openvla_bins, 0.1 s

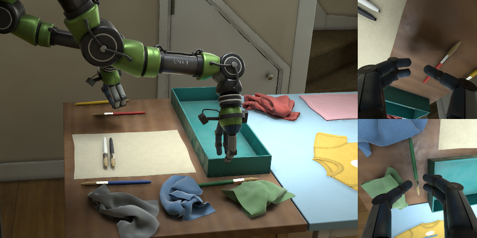R 128 96 1533, -6 86 51, -20 -51 83, 21, tips 0 -19 145, 12 19 146, -12 19 146. L -218 -44 1909, 12 90 41, -53 -29 79, 23, tips 0 20 130, 12 -19 131, -12 -19 131. Base. Camera 788, 4 -92 -39

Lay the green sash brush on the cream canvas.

128 128 128 129 129 128 46 128 128 128 128 127 128 128 128 128 128 124 138 129 138 136 45 128 128 128 128 128 128 128 128 128 128 128 128
